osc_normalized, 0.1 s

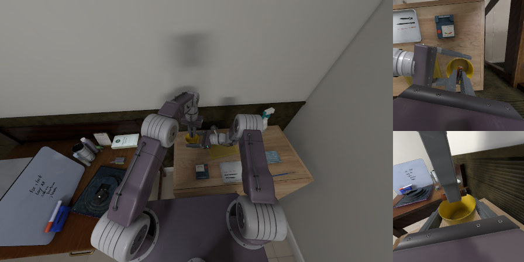R 525 -8 125, 29 90 -33, 95 -31 0, 82. L 521 -25 183, 0 0 -100, 30 95 0, 13. Camera 20 -8 802, 65 -5 -76, -9 -100 0

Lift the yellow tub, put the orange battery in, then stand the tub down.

[0.000, 0.000, 0.000, 0.000, 0.000, 0.000, -0.42, 0.002, 0.007, -0.040, 0.000, 0.000, 0.000, 1.00]
